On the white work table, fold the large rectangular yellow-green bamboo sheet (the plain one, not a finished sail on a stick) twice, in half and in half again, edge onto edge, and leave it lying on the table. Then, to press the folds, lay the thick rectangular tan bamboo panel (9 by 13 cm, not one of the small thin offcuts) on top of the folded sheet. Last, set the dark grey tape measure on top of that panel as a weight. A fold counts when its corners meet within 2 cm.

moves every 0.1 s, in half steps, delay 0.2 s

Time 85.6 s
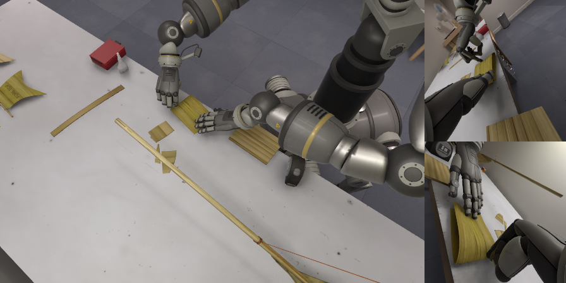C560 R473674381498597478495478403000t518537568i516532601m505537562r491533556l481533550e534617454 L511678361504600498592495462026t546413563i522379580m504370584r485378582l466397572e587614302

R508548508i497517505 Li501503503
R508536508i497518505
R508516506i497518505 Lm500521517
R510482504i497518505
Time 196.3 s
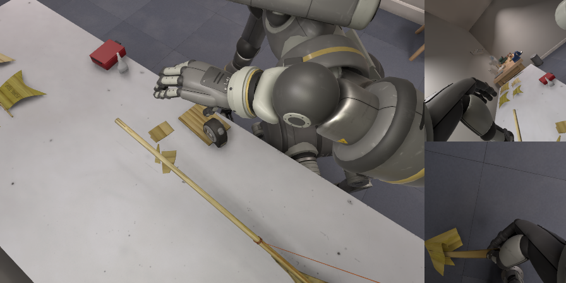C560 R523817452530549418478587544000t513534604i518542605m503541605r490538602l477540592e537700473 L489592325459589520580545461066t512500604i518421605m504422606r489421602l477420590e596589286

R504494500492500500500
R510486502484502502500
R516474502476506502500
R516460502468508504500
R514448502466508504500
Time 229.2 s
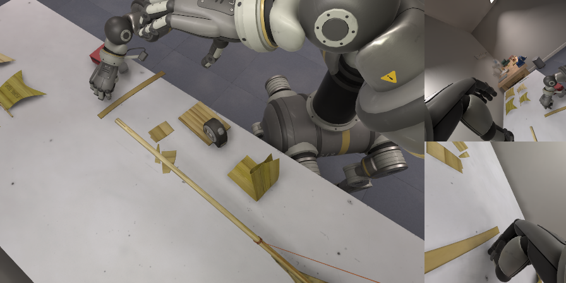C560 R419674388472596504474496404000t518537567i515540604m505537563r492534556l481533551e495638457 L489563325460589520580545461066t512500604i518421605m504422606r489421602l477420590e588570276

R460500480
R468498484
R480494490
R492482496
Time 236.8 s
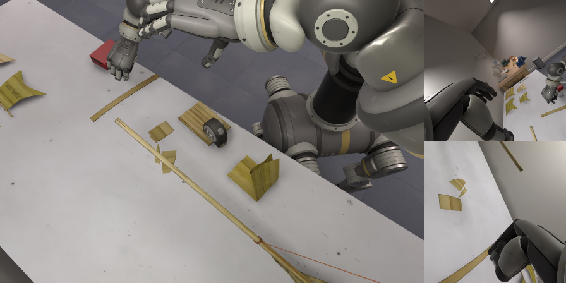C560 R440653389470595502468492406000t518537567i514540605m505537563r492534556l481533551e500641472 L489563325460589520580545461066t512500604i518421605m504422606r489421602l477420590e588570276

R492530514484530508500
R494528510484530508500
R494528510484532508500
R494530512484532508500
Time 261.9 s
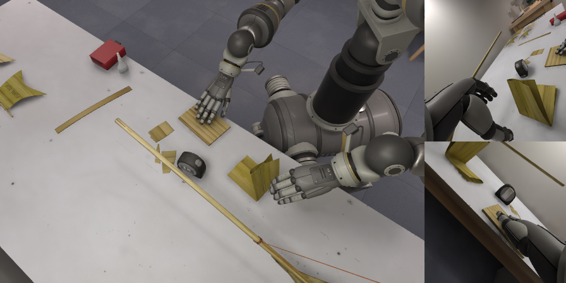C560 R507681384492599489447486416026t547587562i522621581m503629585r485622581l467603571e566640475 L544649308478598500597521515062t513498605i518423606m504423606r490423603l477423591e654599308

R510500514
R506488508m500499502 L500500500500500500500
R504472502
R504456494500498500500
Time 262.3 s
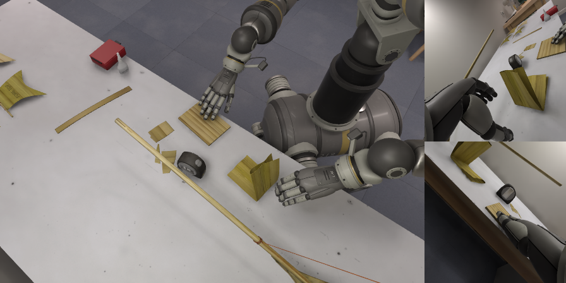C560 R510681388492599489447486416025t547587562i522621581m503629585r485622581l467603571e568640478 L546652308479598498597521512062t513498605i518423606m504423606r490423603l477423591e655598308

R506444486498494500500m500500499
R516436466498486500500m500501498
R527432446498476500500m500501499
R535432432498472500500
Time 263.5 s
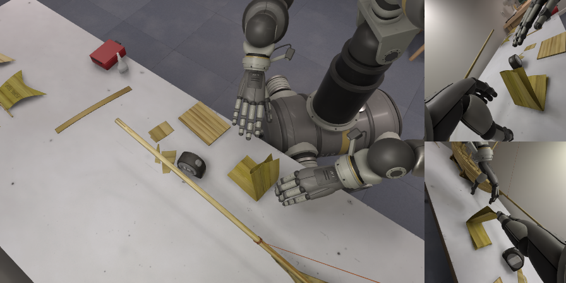C560 R529649351498598481491481402026t547587562i522621581m503629585r485622581l467603571e550636450 L546652308479598498597521512062t513498605i518423606m504423606r490423603l477423591e655599308

R518500464498490500500
R508500484498496500500
hold
hold
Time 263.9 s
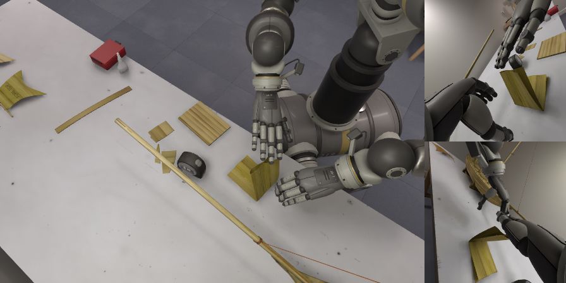C560 R535649339500598479503479402026t547587562i522621581m503629585r485622581l467603571e549635443 L546652308479598498597521512062t513498605i518423606m504423606r490423603l477423591e655599308

hold
hold
R500502502
hold
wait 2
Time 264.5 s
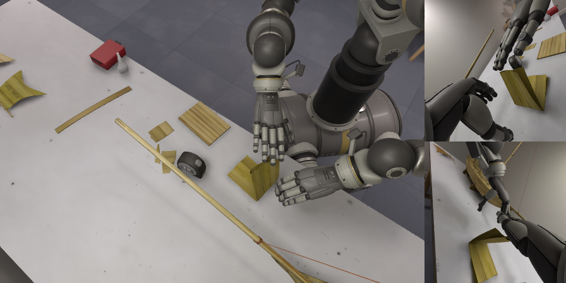C560 R535649340500598479503479402026t547587562i522621581m503629585r485622581l467603571e549635443 L546652308479598498597521512062t513498605i518423606m504423606r490423603l477423591e655599308

Lt504498500i500498499m500500499
Lt527483499i501486496m500492500r499497500l499498499
Lt545461489i502473490m500476498r498485498l498496499
Lt543442473i504464481m500457487r497468490l494485492
Lt516434462i504471481m500462485r497464484l491475483
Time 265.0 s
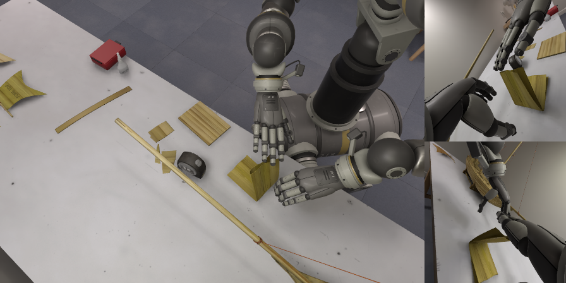C560 R535649340500598479503479402026t547587562i522621581m503629585r485622581l467603571e549635443 L546652308479598498597521512057t548475601i519404600m504407606r489414602l476422591e655599308

Lt491448466m500477486r497472483l491478483
Li501493493m500490491l495488489
Lt490490494i499500500m500497496
Lt497504504i494518515m499515509r500506505l499500499
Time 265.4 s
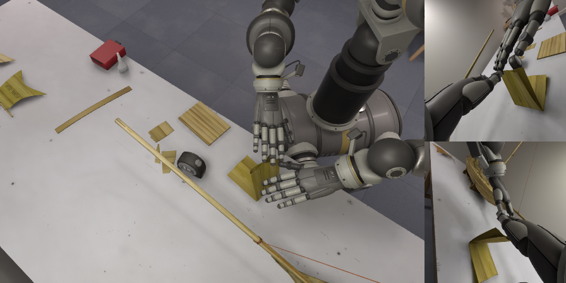C560 R535649340500598479503479402026t547587562i522621581m503629585r485622581l467603571e549635443 L546652308479598498597521512025t552417565i522382584m504376590r486381585l468400576e655599308

Lt495517510i491546525m499560513r502542517l501517510
Lt486529510i494569519m501580490r505576500l508550507
Lt476537502i498561507m502567466r506575468l513564484
Lt476533495m504533461r504545459l510547465
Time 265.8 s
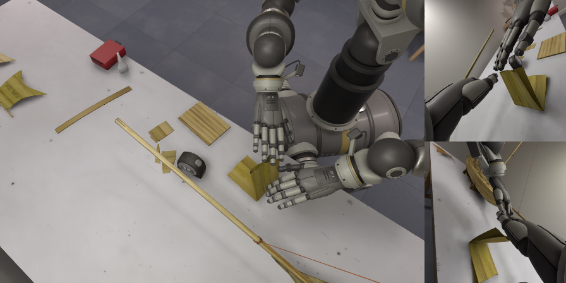C560 R535649340500598479503479402026t547587562i522621581m503629585r485622581l467603571e549635443 L546652308479598498597521512000t543429573i514422607m501430602r488422601l470420587e655599308

Lt483520495i501515497m502509479l507519469
Lt491509496m500502494l503503485
Lt497503499m500501497r500501495l501500495
R498502498500496500500 Lt499501499r500500496l501500496
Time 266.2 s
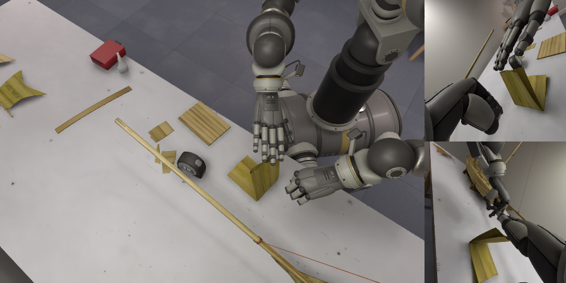C560 R535649340500598479503479402026t547587562i522621581m503629585r485622581l467603571e549635443 L546652308479598498597521512000t520461569i514458605m505463564r492467560l481468553e655599308

R492508496500490500500 Lt499501499
R484514492500482500500 Lt499501499
R476522486500474500500 Lt499501499
R476528488500476500500e458472492 Lr500500499
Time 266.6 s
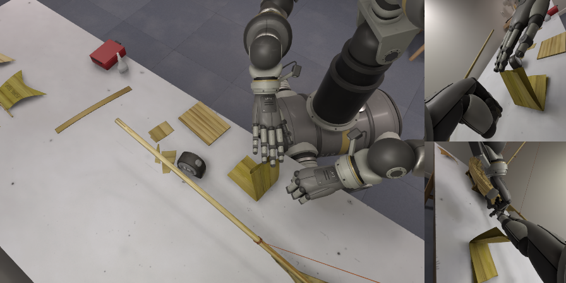C560 R533651339502598479510479403026t547587562i522621581m503629585r485622581l467603571e546633443 L546652308479598498597521512000t519462568i515459605m505464562r492467556l482468550e655599308

R482532496500486500500e466478502
R484532508
R478528520
R472526526
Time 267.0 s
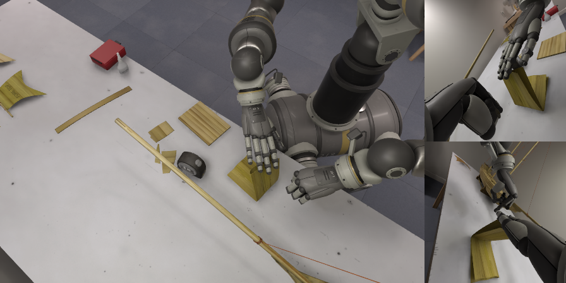C560 R528659338504598480522480405026t547587562i522621581m503629585r485622581l467603571e540629443 L546652308479598498597521512000t518463567i515459605m505464562r492467555l482468550e655599308

R470526528
R470530528
R472530526r500499501
R474534524
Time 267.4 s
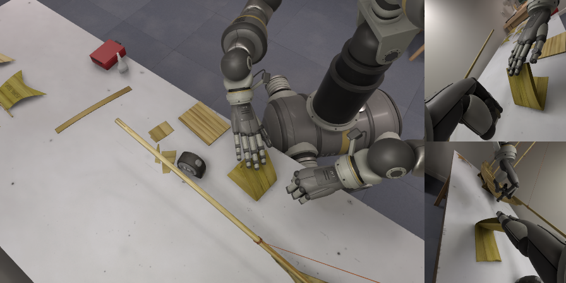C560 R522664344504598480522479405026t547587562i522621581m503629585r485622581l467603571e539630447 L546652308479598498597521512000t518463567i515460605m505464562r492467555l482468550e655599308

R478534520
R484536514
R490536510
R496534506
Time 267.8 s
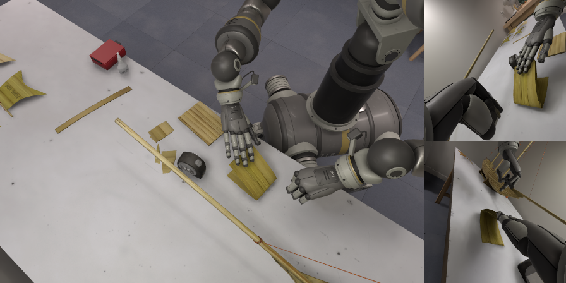C560 R517672348504598479521479405026t547587562i522621581m503629585r485622581l467603571e540630450 L546652308479598498597521512000t518463567i515460605m505464562r492467555l482468550e655599308

R498532502
R500528500
R500526500m501499500r500499501
R500518500i500499501
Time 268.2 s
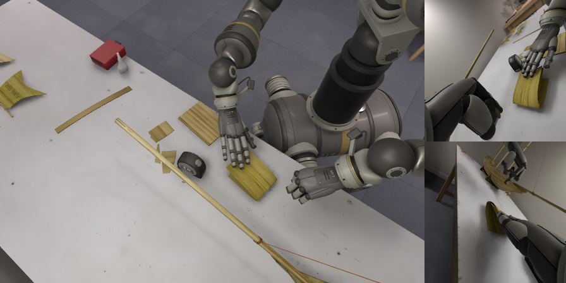C560 R517678349504598479521479405026t547587562i522621581m503630585r485622582l467603571e541631449 L546652308479598498597521512000t518463567i515460605m505464562r492467555l482468550e655599308

hold
Rr500501499
R500502500m500498502
hold
Ri500499501m501498503 L496504502
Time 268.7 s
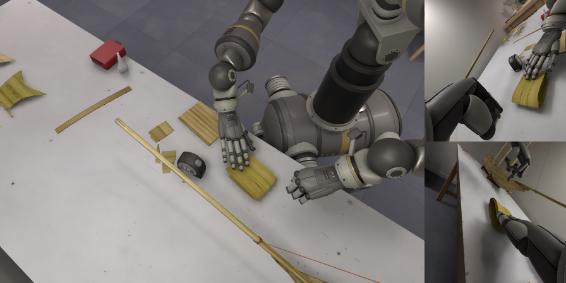C560 R517680349504598479521479405026t547587562i522621581m504630584r485622582l467603571e542631449 L546652308479598498597521512000t518463567i515460605m505464562r492467555l482468550e655599308

L488510508
Ri501498502 L478518518
Rm500498503 L466530528
Rm500498503 L460536532
L462538528
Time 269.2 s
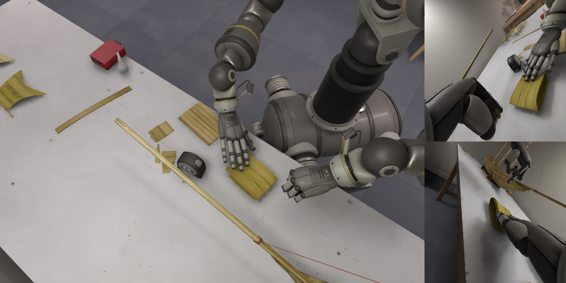C560 R517680349504598479521479405025t547587562i523620581m504629585r485622582l467603571e542631449 L542656312479598498597521512000t518463567i515460605m505464562r492467555l482468550e651606310

Rm500498502 L472538522
L484534514
Ri500499501m500499501 L492532508
Rm499498501 L498532502
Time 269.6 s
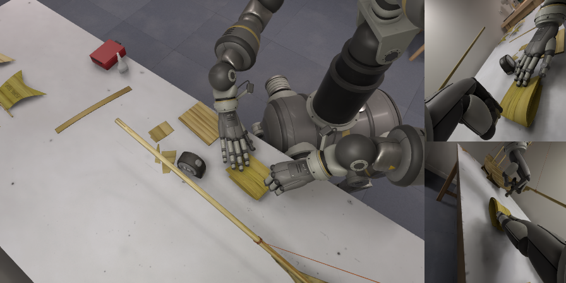C560 R517680349504598479521479405025t547587562i523620582m504629586r485622582l467603571e542631449 L535664316479598498597521512000t518463567i515460605m505464562r492467555l482468550e645615314

L500532500
L500532500
L500532500
Ri500500501 L500534500
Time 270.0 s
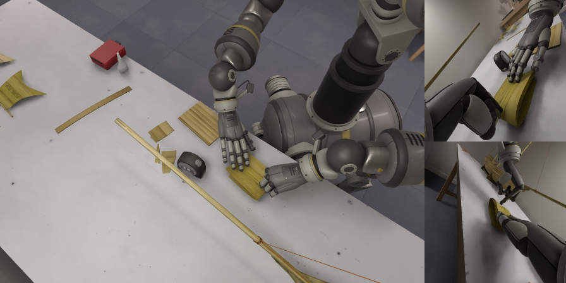C560 R517680349504598479521479405025t547587562i523620582m504629585r485622581l467603571e542631449 L535671317479598498597521512000t518463567i515460604m505464562r492467555l482468550e644618316

Rm499498503 L502538500
Rr500499501 L504544500i499497501
L506544500
Ri500501499m501499502r500498502
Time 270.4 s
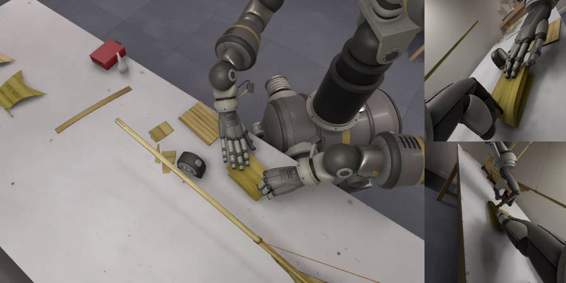C560 R517680349504598479521479405025t547587562i522620582m503628586r485623580l467603571e542631448 L534673317476597498596524511000t518463567i515464603m505464562r492467555l482468550e643619317

Rm501499501r500498502 L510540500i499494502
Ri500501498r500498502
Ri501501499 Li499493502
Rm501500500r501499502 Li498492503
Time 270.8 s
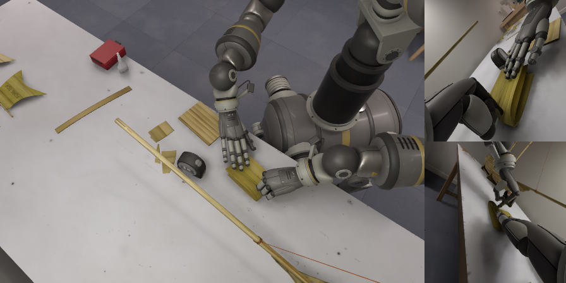C560 R517680349504598479521479405025t547587562i522621581m503628587r485622581l467603571e542631448 L534674317476597498596524511000t518463567i515464603m505464562r492467555l482468550e643619317

Li498491503
Ri500501499
Rr501498503 Li498490503
Rm500501499 L508530500
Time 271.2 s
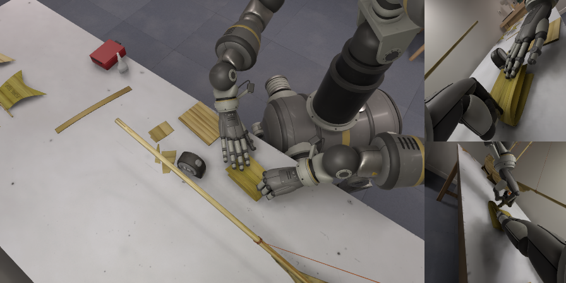C560 R517680349504598479521479405026t547587562i523622580m504628586r485622581l467603571e542631448 L534674317476597498596524511000t518463567i515463603m505464562r492467555l482468550e643619317

L508520500
L508504500i498489503
Rr501498501 L506486500
L502472500
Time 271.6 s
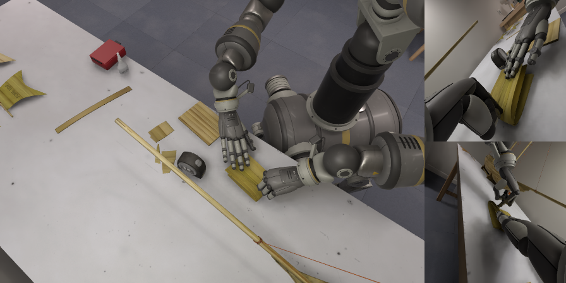C560 R517680349504598479521479405026t547587562i523622579m504629585r485622582l467603571e542632449 L535672317478598498597522512000t518463567i514460605m505464562r492467555l482468550e644619316

Ri500499501m499499501r500499500 L500462502
Rr500498501 L508458506i499497501
Ri500498501r500502496 L516464510i500504499
Ri500497503r499503494 L518476512i501506498
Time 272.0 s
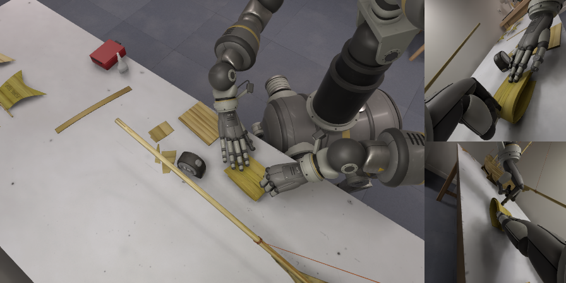C560 R517680349504598479521479405026t547587562i522622579m504629585r486618586l467603571e542631449 L536665318479598498597521512000t518463567i513453607m505464562r492467555l482468550e645616315

Ri500497503r499504492 L516488512i501506498
Ri501497503r499503493
Rr500501499 L502500502i500503499
Ri501497503r500502500
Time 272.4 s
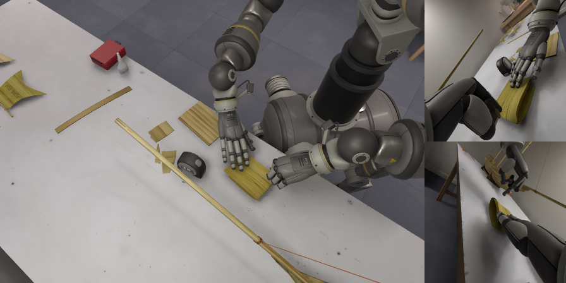C560 R517680349504598479521479405025t547587562i522621581m504629585r485621580l467603571e542631449 L539661320479598498597521512000t518463567i514459604m505464562r492467555l482468550e649614316

Rm499499502r500502500
Rr500499502
Ri500498503m499498502
Rm499499500 L500502500
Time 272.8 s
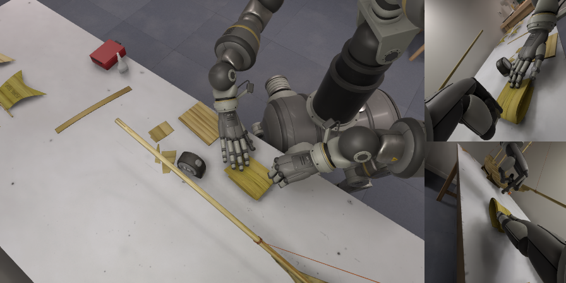C560 R517680349504598479521479405025t547587562i522620581m504630585r485623580l467603571e542631449 L539661320479598498597521512000t518463567i515461604m505464562r492467555l482468550e649614316

L500504500
Ri500499501m499499501
Rm499498502
hold
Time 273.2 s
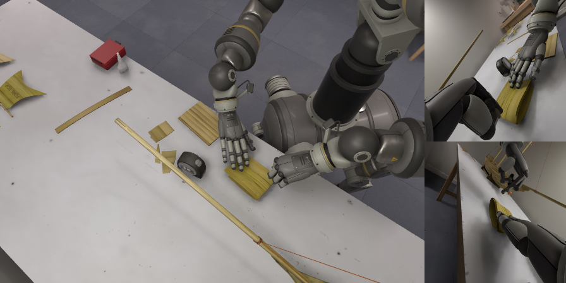C560 R517680349504598479521479405025t547587562i522619583m504629584r485621582l467603571e542631449 L539661320479598498597521512000t518463567i515461604m505464562r492467555l482468550e649614316

Ri500500501m499498502
hold
Ri501500500 L498506500500500504500
Ri500500499m500498502 L494514502498500510500
L492526504498500514500
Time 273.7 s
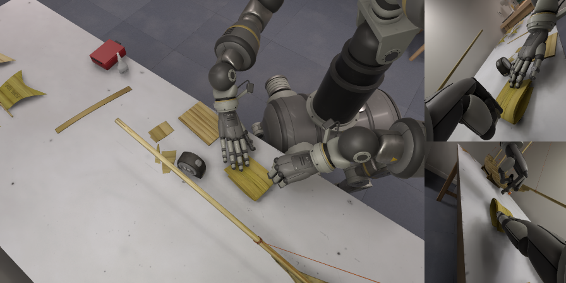C560 R517680349504598479521479405025t547587562i523620582m503629585r485621582l467603571e542631449 L539661320478598498597522512000t518463567i515461604m505464562r492467555l482468550e649614317

Rm500499502 L492540504498500512500
L496546502498500508500
Ri500502497 L498546500
Rm501498502 L500544500i500499501
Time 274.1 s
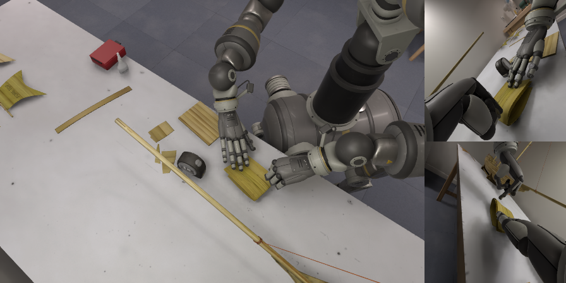C560 R517680349504598479521479405025t547587562i522619583m503629586r485621582l467603571e542631449 L537669320470595496594531511000t518463567i515462604m505464562r492467555l482468550e649619323

L502542500
L504544500i499496502
Ri500502498m500501499 L504548500i499495502
L504550500i499494502
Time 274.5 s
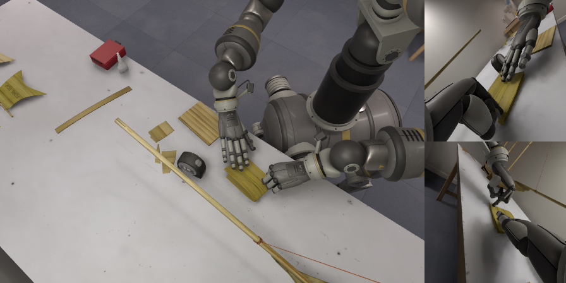C560 R517680349504598479521479405024t547587562i522619583m504627587r485622581l467603571e542631448 L536674321467594496594533511000t518463567i515464603m505464562r492467555l482468550e648621325

L506548500502498494500
Ri500502498m500501499 L506542500
Rr501499502 L504532500
L502512500i499492502
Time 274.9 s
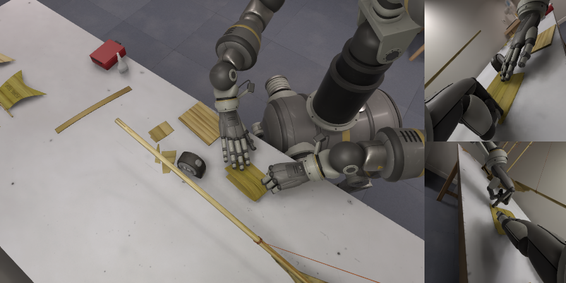C560 R517680349504598479521479405025t547587562i522621581m504628586r485622581l467603571e542631448 L536674321466594496593534511000t518463568i515464603m505464562r492467555l482468550e648621325

L502488500
Rr500499501 L502468504i499492503
L508456510i498491503
Rr500500499 L512472514i498492502
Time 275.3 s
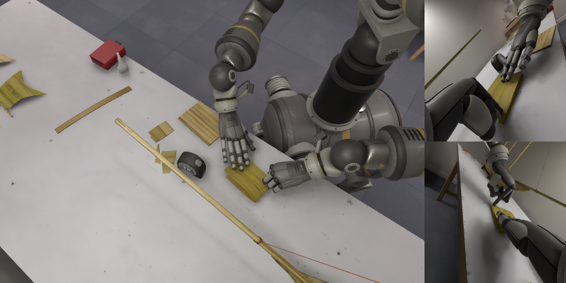C560 R517680349504598479521479405026t547587562i522621581m504629585r485622582l467603571e542632449 L537670321469595496594531512000t518463567i515461604m505464562r492467555l482468550e649619324

Rm500499501r500500499 L512508512i500501500
L508532506i501504499
Ri500501499r500501498 L504540500i501504499
Rr500502497 L500540498i501504499
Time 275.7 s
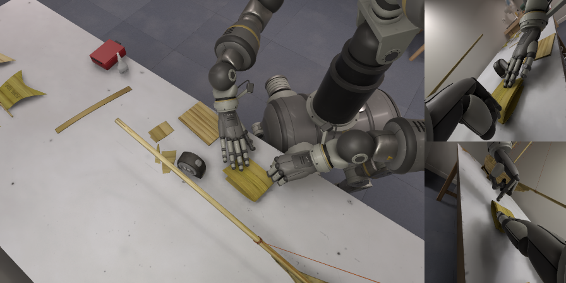C560 R517680349504598479521479405026t547587562i522621581m504629585r485620584l467603571e542631449 L539669323469595496594531512000t518463567i514456606m505464562r492467555l482468550e652619327

Rr499502496 L500538500
Rr499502496 L502538500i500503499
Rr499502495 L504544500i500503499
Rr499502494 L506546500
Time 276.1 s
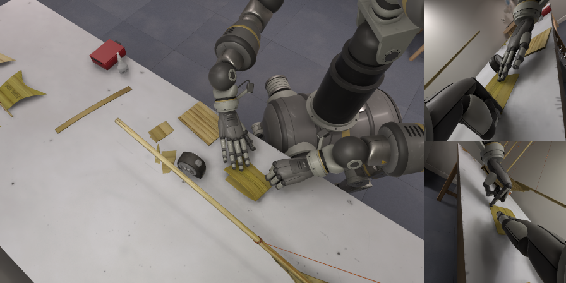C560 R517680349504598479521479405026t547587562i522622580m504629586r486621583l467603571e542631448 L539674323467594496593534511000t518463567i514458605m505464562r492467555l482468550e651620328

Rr499503493 L506546502i500503499
Rr499501497
Rr499500499
Rr499499501
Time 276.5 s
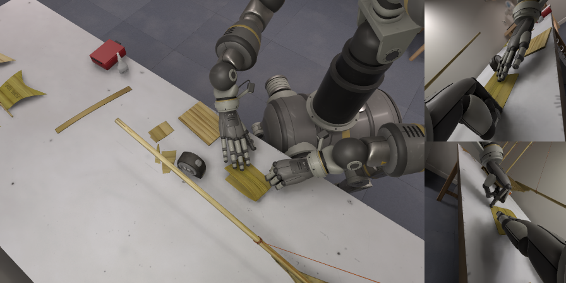C560 R517680349504598479522479405026t547587562i522622580m504629586r485624576l467603571e542631448 L539675323465594495593535511000t518463567i514459605m505464562r492467555l482468550e650621329

Rr499499502
Rr499498503
Rr499498504 L506540500i501504499
Rr499498504 L506530500
Rr499497504 L506516500
Rr499497505 L504500500i501505498
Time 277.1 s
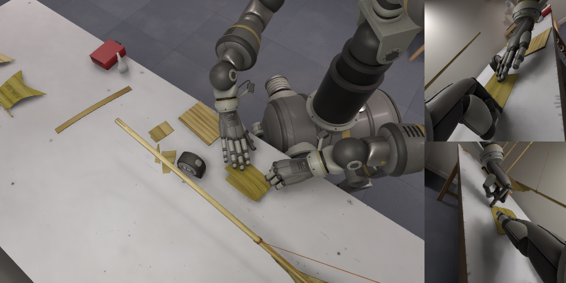C560 R517680349504598479522479405026t547587562i522622580m504629586r485624578l467603571e542631448 L539674323466594496593535511000t518463567i514458605m505464562r492467555l482468550e651620328

Rr499497505 L502484500
Rm499500500r499497505 L502468502i501506497
Rm499500500 L498460498i500505498
Rr500498502 L490458492i500501500
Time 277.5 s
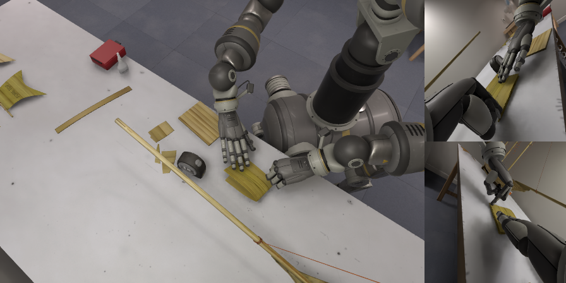C560 R517680349504598479522479405026t547587562i522622580m504629585r484622582l467603571e542631449 L540670323469595496594532512000t518463567i515462603m505464562r492467555l482468550e652619327

Rr500501499 L486468486i499497502
L484482482
Rr501499500 L488492486i500497501
Rm500498502r501500499
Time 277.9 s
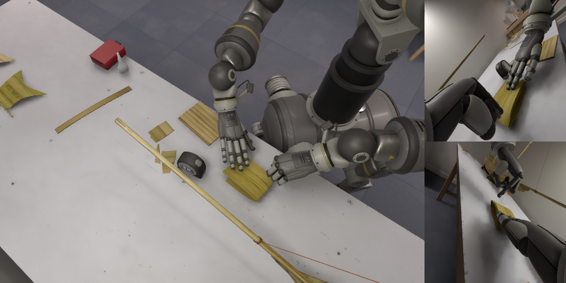C560 R517680349504598479521479405027t547587562i522622579m504630584r484622582l467603571e542631449 L537663321469595496594531512000t518463567i515461604m505464562r492467555l482468550e650617322

Rr501499500
Rm500498502 L500502500
hold
Rm500498503 L496506496500498500500
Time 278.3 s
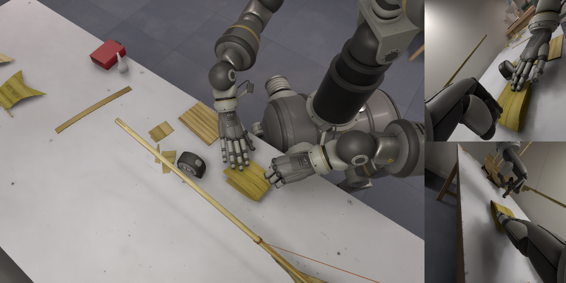C560 R517680349504598479521479405026t547587562i522622579m504629585r485621582l467603571e542631449 L536663320469595496594531512000t518463567i515461604m505464562r492467555l482468550e649617321

Rr501500501 L488512490500492500500
L484520486500490500500
L486528488500490500500
L492536490500492500500
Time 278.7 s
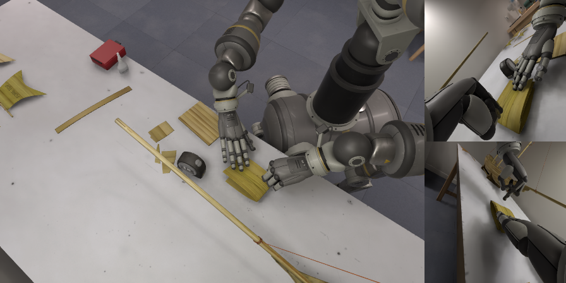C560 R517680349504598479521479405026t547587562i522622579m504630585r485622582l467603571e542631449 L534665318469595495594532516000t518463567i515461604m505464562r492467555l482468550e647621324

Rm500497503 L498538494
L500536498
L502532500
R500502502502496500500r499500500 L502524502i499498501
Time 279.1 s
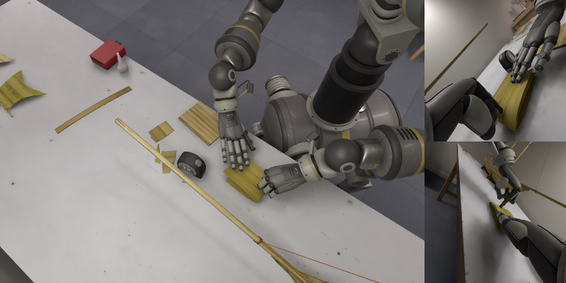C560 R517680349504598479521479405026t547587562i522622579m504628587r486622582l467603571e542631448 L533672316469595494593532519000t518463567i515461604m505464562r492467555l482468550e645624327

R500502504500490500500
R496494506502486500500 L502520500
R494478504504484500500m500501500
R492466498508482502500
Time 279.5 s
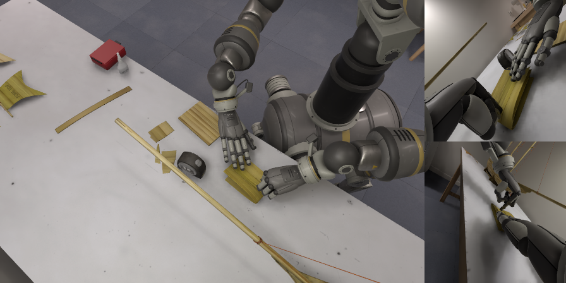C560 R517679350505598480527480406025t547587562i522622579m503627587r485622582l467603571e540630448 L533673317468594493592533519000t518463567i514460605m505464562r492467555l482468550e645625328

R490464488512478506500m500501499
R488470482514476508500m500501499
R488478480516474508500m500501498e464458454
R490482480518474508500m500500499e460450452
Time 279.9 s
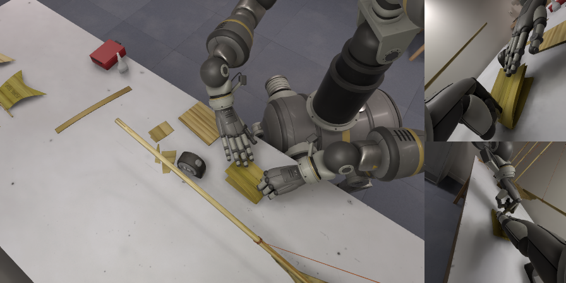C560 R515672349504599489543488410026t547587562i522622579m503628586r485622582l467603571e534624443 L533673316468594493592533519000t518463567i514460605m505464562r492467555l482468550e645625328

R488484480518474510500e461444450
R490486482514476508500m500499500e472450454 Li499498500
R492490486510482506500m500499500e482464464
R496496492506490504500m500499500e490478478
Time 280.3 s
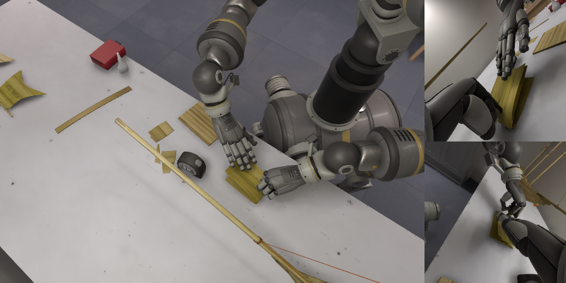C560 R513668345498600502561503421024t547587562i522622579m503625590r485622582l467603571e526613432 L533673316467594493592533519000t518463567i514460604m505464562r492467555l482468550e645625328

R496498496m500504495 Li500501500
hold
hold
hold
